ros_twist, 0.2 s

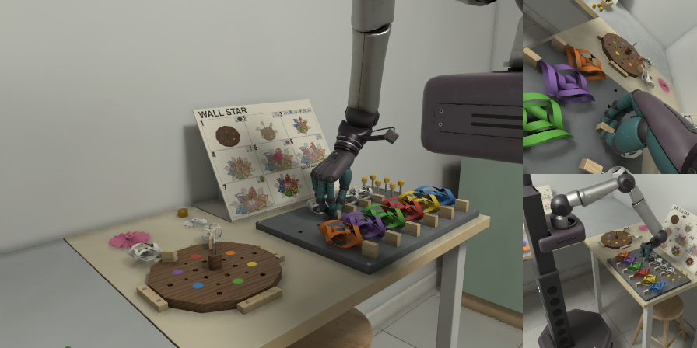R 507 -140 24, 0 0 -100, 0 100 0, 7, tips 15 35 124, 24 58 125, 7 58 125, -10 40 61, -21 39 55. Base. Camera -92 581 339, 74 -62 -24, -65 -76 -3

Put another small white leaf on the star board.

twist: {linear: {x: -0.004, y: 0.007, z: 0.146}, angular: {x: 0.00, y: 0.00, z: -0.04}}
gripper: {position: 0.000}
thumb: {thumb_x: 0.000, thumb_y: 0.000, thumb_z: 0.000}
index: {index_x: 0.000, index_y: 0.000, index_z: 0.000}
middle: {middle_x: 0.000, middle_y: 0.000, middle_z: 0.000}
ring: {ring_x: 0.000, ring_y: 0.000, ring_z: -0.011}
little: {little_x: -0.003, little_y: -0.002, little_z: -0.006}
cmd_vel: {linear: {x: 0.000, y: 0.000}, angular: {z: 0.00}}
